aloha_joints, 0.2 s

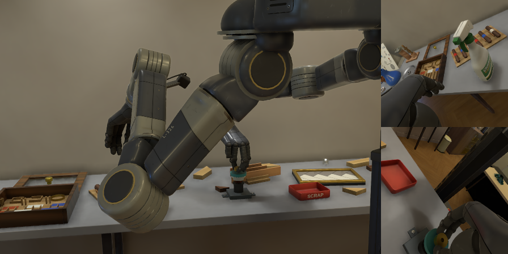R joints 10 74 -85 35 96 -112 -147, 508 -141 94, 0 1 -100, -100 10 1, 16, tips 15 30 124, 24 61 126, 6 61 125, -11 43 56, -22 42 51. L joints 68 50 -64 125 42 -99 28, 429 260 225, 0 0 -100, -100 0 0, 96, tips 15 12 123, 21 -106 124, 4 -106 125, -13 -107 122, -28 -104 102. Torso joints 564. Base. Camera -469 762 487, 79 -58 -20, -60 -80 -3
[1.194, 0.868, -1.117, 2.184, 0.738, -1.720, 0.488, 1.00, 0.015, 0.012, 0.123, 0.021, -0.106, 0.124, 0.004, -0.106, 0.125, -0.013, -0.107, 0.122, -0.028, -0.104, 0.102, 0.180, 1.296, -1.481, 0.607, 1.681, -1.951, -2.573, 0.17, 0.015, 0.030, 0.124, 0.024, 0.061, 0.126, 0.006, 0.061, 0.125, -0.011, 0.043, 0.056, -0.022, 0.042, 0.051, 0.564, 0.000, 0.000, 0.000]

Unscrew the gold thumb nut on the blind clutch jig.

[1.195, 0.868, -1.117, 2.183, 0.737, -1.720, 0.488, 1.00, 0.015, 0.012, 0.123, 0.021, -0.106, 0.124, 0.004, -0.106, 0.125, -0.013, -0.107, 0.122, -0.028, -0.104, 0.102, 0.182, 1.296, -1.481, 0.610, 1.681, -1.949, -2.570, 0.02, 0.015, 0.038, 0.122, 0.023, 0.057, 0.125, 0.006, 0.057, 0.124, -0.011, 0.043, 0.055, -0.022, 0.042, 0.051, 0.564, 0.000, 0.000, 0.000]
